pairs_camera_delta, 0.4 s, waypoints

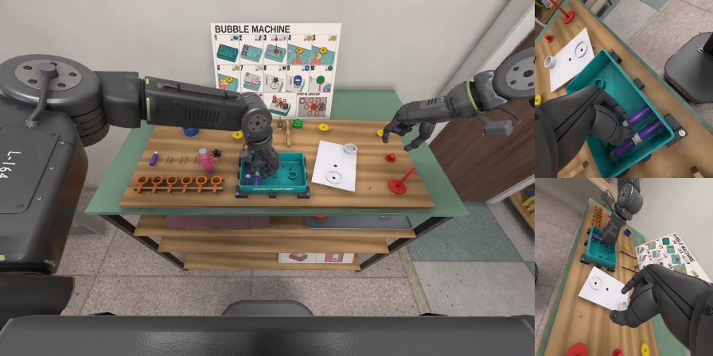R 290 -78 466, 0 58 82, -86 -42 30, 20, tips 12 17 104, 12 62 105, 6 37 62, -8 34 56, -18 33 50. L -27 -8 594, -47 52 72, -89 -26 -39, 4, tips 13 -27 104, 13 -50 105, 6 -37 54, -9 -36 48, -18 -35 43. Base. Head 0 54. Camera 523, 0 -58 -82

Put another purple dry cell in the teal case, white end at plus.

R: position x=+0 y=+0 z=+0 grip=-1 thumb thumb_x=+0 thumb_y=+0 thumb_z=+0 index index_x=+0 index_y=+0 index_z=+0 middle middle_x=+0 middle_y=+0 middle_z=+0 ring ring_x=+0 ring_y=+0 ring_z=+0 little little_x=+0 little_y=+0 little_z=+0 | L: position x=+0 y=+4 z=+5 rotation rx=+0.0 ry=-0.5 rz=-0.7 grip=-4 thumb thumb_x=+0 thumb_y=-5 thumb_z=-1 index index_x=+0 index_y=+4 index_z=-1 middle middle_x=+0 middle_y=+0 middle_z=+0 ring ring_x=+0 ring_y=+0 ring_z=+0 little little_x=+0 little_y=+0 little_z=+1 | base forward=+0 left=+0 turn_left=+0.0
